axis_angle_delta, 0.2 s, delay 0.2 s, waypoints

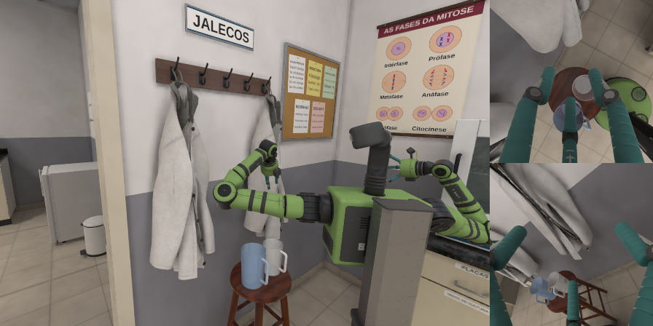R 405 -191 1261, 71 69 -16, 69 -72 -6, 102. L 374 338 1164, 55 -10 -83, 12 -97 20, 45. Camera -709 376 1466, 98 9 -19, 9 -100 3

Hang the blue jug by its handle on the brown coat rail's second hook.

right position: 0.0 0.0 0.0; gripper: 10.2
left position: -1.4 2.6 -5.8; rotation: 0.11 0.49 0.86 20.5; gripper: 4.5
